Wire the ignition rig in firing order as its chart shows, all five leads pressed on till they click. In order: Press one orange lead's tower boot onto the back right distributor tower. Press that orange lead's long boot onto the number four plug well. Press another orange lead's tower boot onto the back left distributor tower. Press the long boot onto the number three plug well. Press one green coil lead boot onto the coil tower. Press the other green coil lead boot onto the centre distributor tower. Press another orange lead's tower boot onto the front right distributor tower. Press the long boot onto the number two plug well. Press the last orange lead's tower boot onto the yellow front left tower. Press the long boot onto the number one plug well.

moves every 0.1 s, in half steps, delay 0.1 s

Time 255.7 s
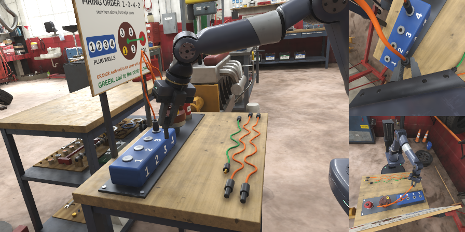C518 R486565430464591520585522548020e589493415

R480490559543474510500
R463494555543474510500
R447500551540474509500
R439514544528482506500
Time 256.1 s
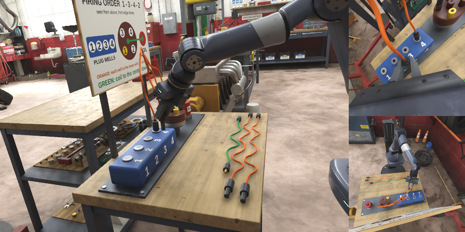C518 R481564443452579540572509569020e590493416

R441526539515492504500
R460530527
R483524511
R495514503
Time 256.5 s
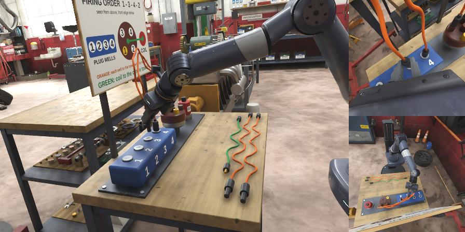C518 R469569451447571546565500576020e580499418

R498506501
R501502502
hold
hold
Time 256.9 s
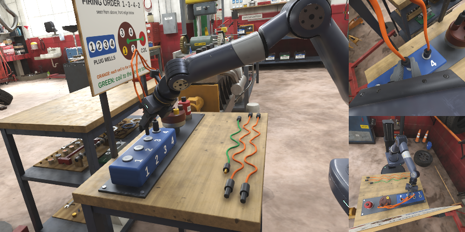C518 R468571452447571546565500576020e579500418

hold
R501504502
R501510502
R501512502
R501510502
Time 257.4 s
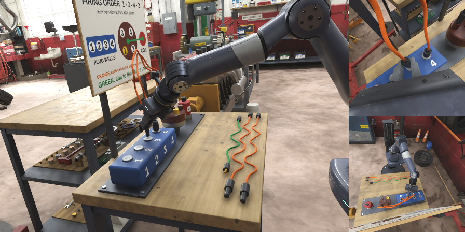C518 R468573452447571546565500576020e578501419

R501510502
R503510501
R503512501
R503516501
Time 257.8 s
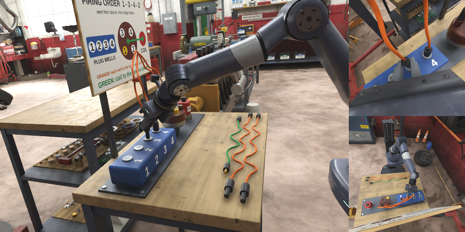C518 R468575452447571546565500576020e578502419

R503520501
R503522501
R503528501499500498500
R501526502
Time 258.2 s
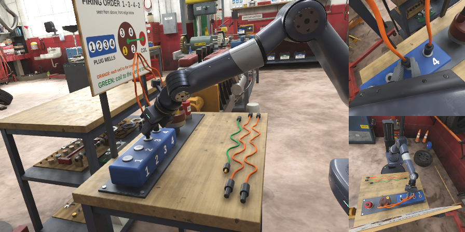C518 R468579452446571546565500576020e576503419

R501534502497500495500
R499538503495500494500
R501526502
hold
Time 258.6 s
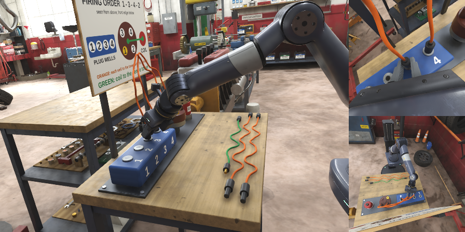C518 R468582452447572545565500576020e575504419

R501516502498500496500
R503508501499500498500
R503502501500500500500
R503498501
hold
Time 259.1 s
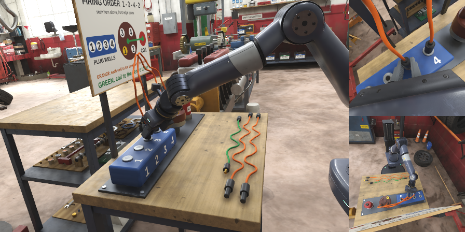C518 R468582452447571545565500576020e575504419

hold
R503498501500500500511
hold
hold
hold
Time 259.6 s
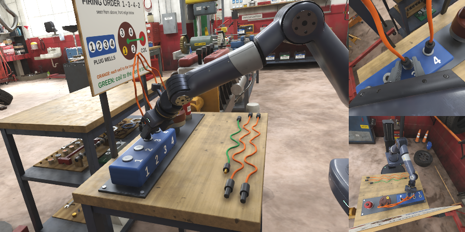C518 R468582452447571545565500576031e575503419

R504494498
R507490496
R516480492
R527468487
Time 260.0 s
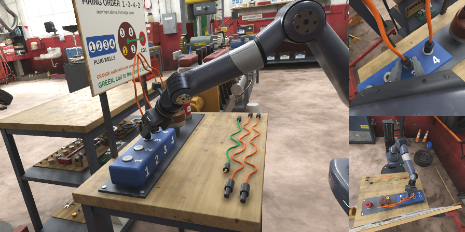C518 R468581452447571545565500576031e576503419

R543456483503498496503
R561446487504492489500
R572446497505482479500
R578458512507474470500
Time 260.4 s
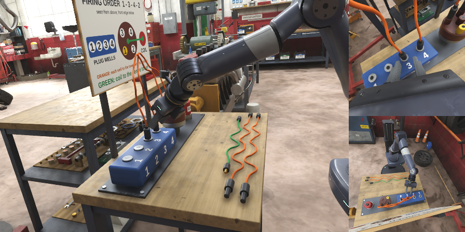C518 R479570449448573545561495579034e585495417

R574472523508470462500
R569482530510468462500
R567490536512466461500
R565494541510468462500
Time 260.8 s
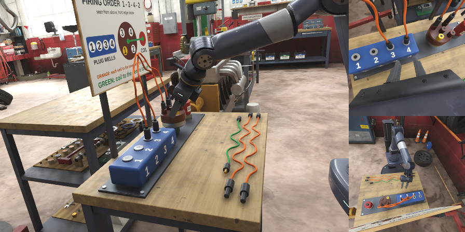C518 R493565453458582540541478588034e597489419

R560498544510468462500
R559504546512468461500
R557506547512468461500
R558508549510468462500
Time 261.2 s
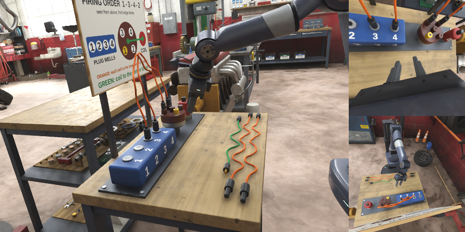C518 R506565462473588538510463592034e601487422

R556510550510468462500
R554512549510468462500
R554514549512466461500
R556514548512468461500
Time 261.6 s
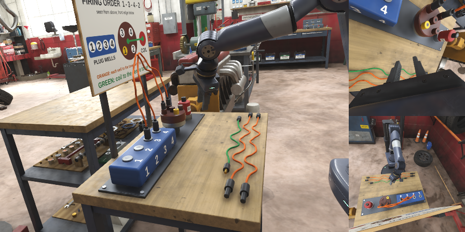C518 R519568474491591541471459586034e601487425

R556516550512468461500
R553516547511468463500
R554518549511468463500
R553520547510468462500
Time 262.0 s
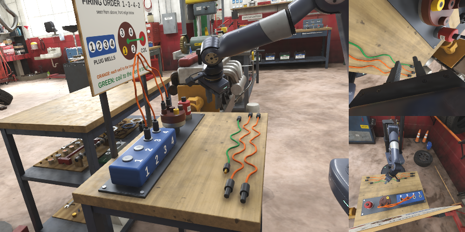C518 R531571484506588548440465572034e601488427

R553522547512468461500
R553524547512468462500
R553526547511468463500
R553530547511466463500
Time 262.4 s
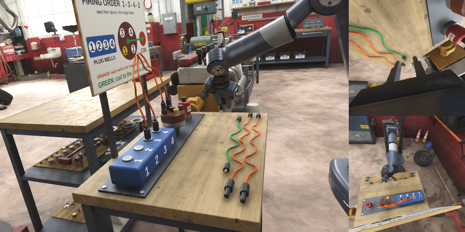C518 R543577495517580558416481551034e600489430

R553534547511472468500
R554538549508480476500
R546534542505486484500
R534524528
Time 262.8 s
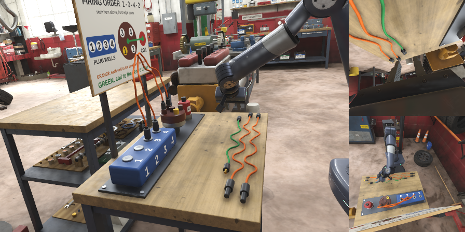C518 R552583504522572566406497535034e599490434

R518514513
R508506507500500500500
R504502503
R503500501
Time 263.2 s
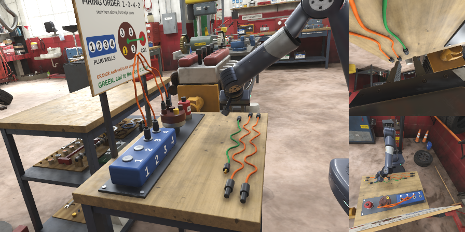C518 R557587509522571567405500532034e599491436

hold
hold
R504502507
R509508518
R514518533
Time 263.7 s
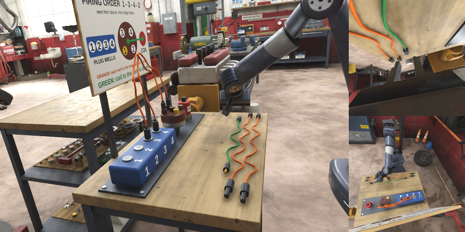C518 R558588509522571567405500532034e599491437

R515530544
R515542544
R514548538500498500500
R510542524
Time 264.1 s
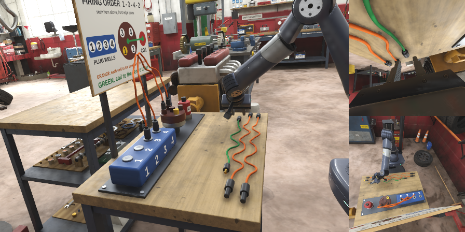C518 R561596519522571567405500532034e597494443

R505532511
R504518503
R503510501
hold
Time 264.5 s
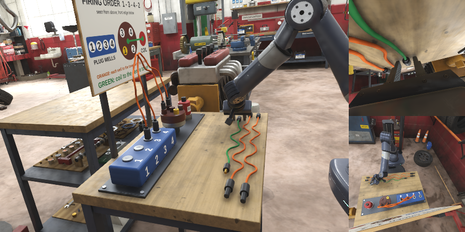C518 R562602521522571567405500531034e594497447

hold
R500498500500500500466
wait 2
R502500499
hold
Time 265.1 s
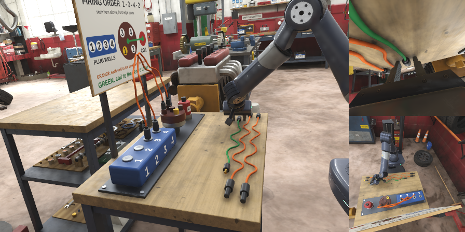C518 R562602521522571567405500531034e594498447

hold
hold
hold
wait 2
R501484502
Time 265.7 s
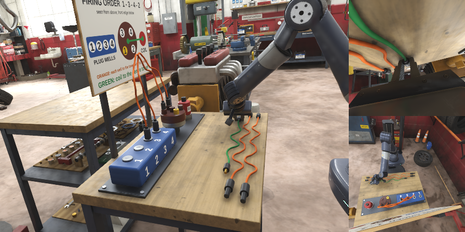C518 R562602521522571567405500531017e594498447

R502464504499500503500
R505442511495502512500
R509428518490504521500
R513426527485504532500
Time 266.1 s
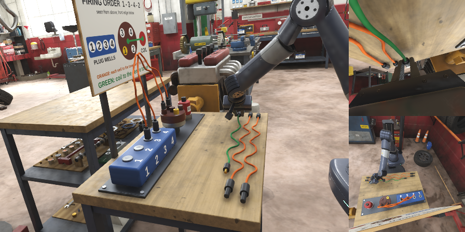C518 R562595523520573566405497532017e598494445

R517432534480506541500
R516442537480508546500
R513452534481508547500
R513460529483506547500
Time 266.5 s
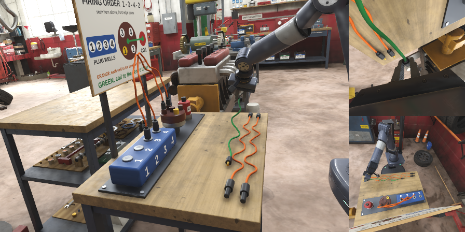C518 R565581530500584555411475538017e612488442

R513462529483506547500
R508466530481508547500
R500468527481508547500
R490470521480508546500
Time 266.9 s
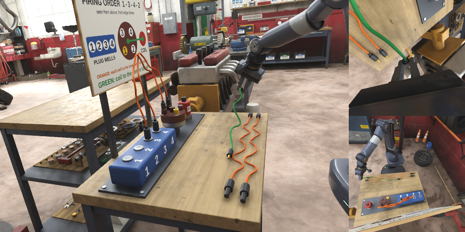C518 R568572536472585544427452548017e621486443

R481470516480510546500
R468474512480512544500
R454474507475512544500
R439478499473514540500
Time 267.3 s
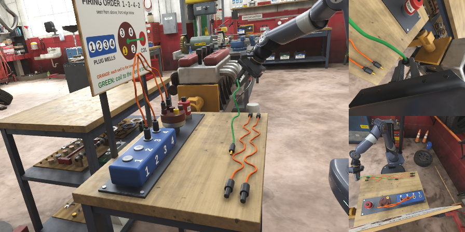C518 R564566541448577535450438561017e623487448

R428480494472516539500
R413482488470518538500
R406484487468518534500
R400488488466518530500
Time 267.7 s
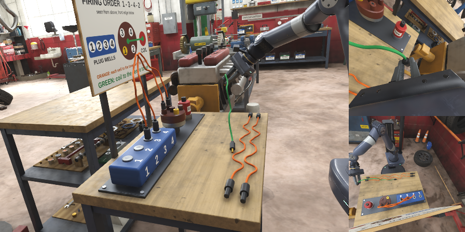C518 R548562540430566527476443578017e620490452

R396490489463520525500
R401494494463520516500
R406496496464518509500
R417502499468516503500
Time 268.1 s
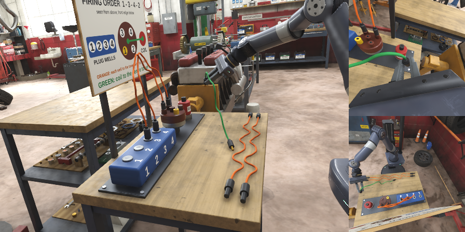C518 R528560538423559522496460592017e612495457

R427506501470514497500
R441510503472510494500
R452512502474508493500
R465514502479506495500
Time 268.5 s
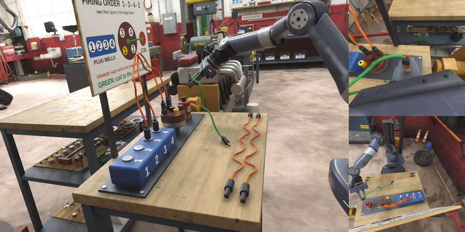C518 R509561538425565515507486599017e601503463

R479514502484502495500
R487512502488500495500
R494508501494500496500
hold
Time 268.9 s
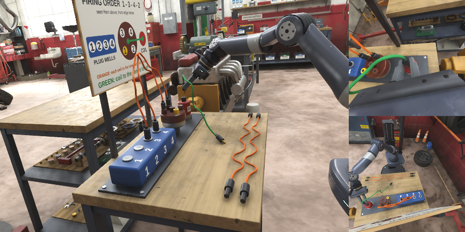C518 R503565539429570508510499600017e596510468

R500498500
R502498499500500500500
hold
hold
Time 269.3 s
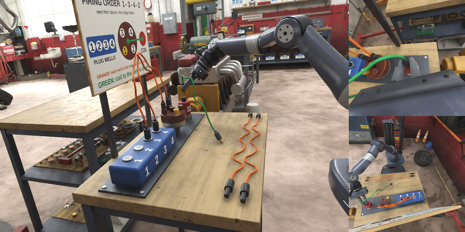C518 R503566539429570507510500600017e595511469

hold
hold
hold
hold
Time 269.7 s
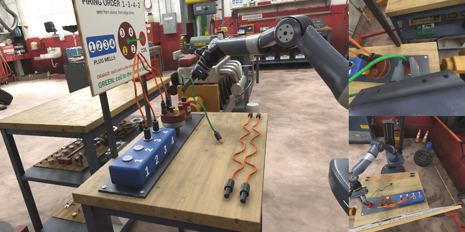C518 R503566539429571507510500600017e595511469

hold
hold
hold
hold
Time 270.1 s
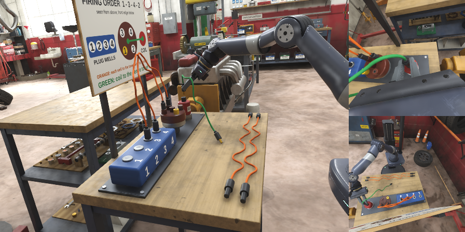C518 R503566539429570507510500600017e595511469

hold
hold
hold
hold
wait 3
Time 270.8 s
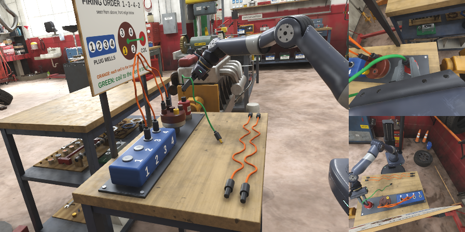C518 R503566539429570507510500600017e595511469

hold
hold
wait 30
R496504497499500498500
R493510499
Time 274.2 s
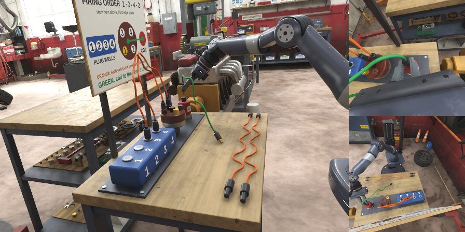C518 R503566539429570507510500600017e595511469

R495510498
R501508497
R504508498
R502510499
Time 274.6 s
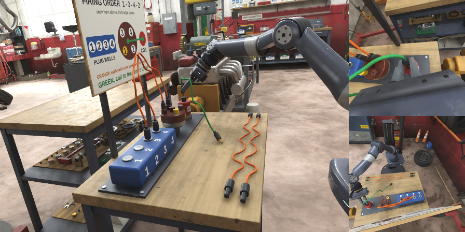C518 R502568539430571507510500600017e594512469

R502512499
R501512497
R502516499
R502522499497500499500
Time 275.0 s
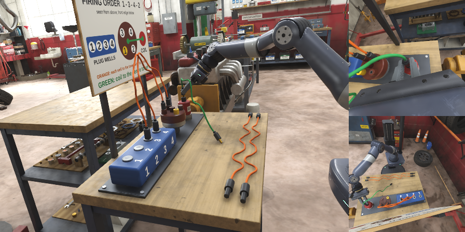C518 R502570539430571507510500600017e594513469

R502524499498500496500
R499528498
R499534498499500494500
R499534498498500492500
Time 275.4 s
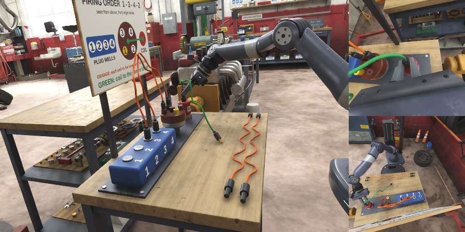C518 R502572539430571507510500600017e594513470

hold
hold
R501520497498500496500
R501508497
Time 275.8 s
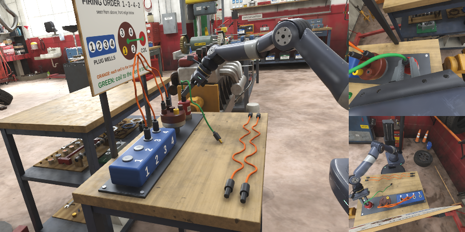C518 R502573539430571507510500600017e594514470

R501502497497500499500
R501498497
hold
R501496497
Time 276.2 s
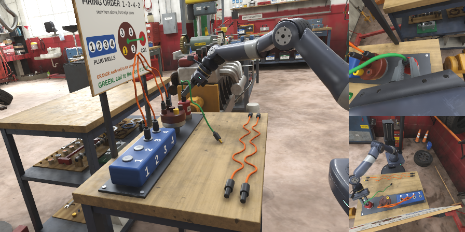C518 R502573539430571507510501599017e594513470

hold
hold
R501496497500500500510
R501496497500500500509
R502498499
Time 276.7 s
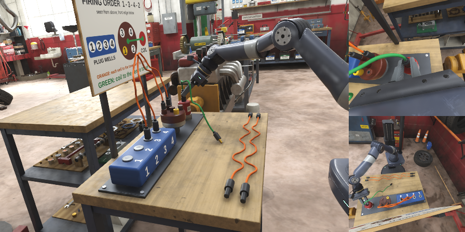C518 R502572539430571507510501599023e594513470

hold
R504496500
R508490498
R518480495
